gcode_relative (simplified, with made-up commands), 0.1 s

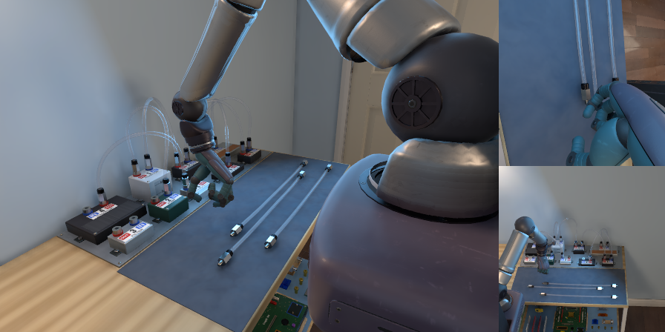R 483 -118 78, 16 47 -86, -72 -54 -43, 16, tips 17 25 107, 17 69 108, 6 44 74, -10 40 66, -22 39 60. Base. Camera 81 360 451, 46 -79 -40, -87 -49 -3

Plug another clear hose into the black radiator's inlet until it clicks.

G91 G1 X-6.7 Y6.5 Z2.3 A2.1 B2.1 C-2.3 S16.4
